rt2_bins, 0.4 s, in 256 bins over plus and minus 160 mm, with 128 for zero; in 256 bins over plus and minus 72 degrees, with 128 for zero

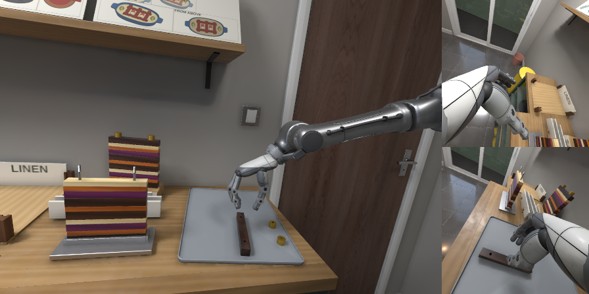R 497 -365 114, -7 11 -99, 81 58 0, 32, tips 15 26 134, 25 74 136, 7 74 135, -11 75 131. L 575 228 371, 64 -49 -59, -36 -87 33, 104, tips 9 10 133, 25 -112 135, 7 -113 135, -11 -113 131. Base. Camera 195 89 386, 66 -72 -21, -72 -69 9

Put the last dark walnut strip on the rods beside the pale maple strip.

0 128 129 90 129 128 138 177 128 128 128 128 128 128 128 128 128 128 128 128 128 128 128 128 128 128 0 128 128 128 128 128 128 128 128 128 128 128 128 128 128 128
